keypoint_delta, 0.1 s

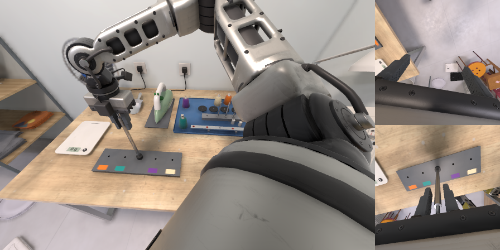R -212 295 293, 0 100 0, 99 0 -11, 24. L -510 124 -139, 0 100 0, -63 0 -78, 110. Base. Head -51 45. Camera 520, 0 71 71, 100 0 0

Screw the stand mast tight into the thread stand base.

R500500499503500479497500521 L500500500
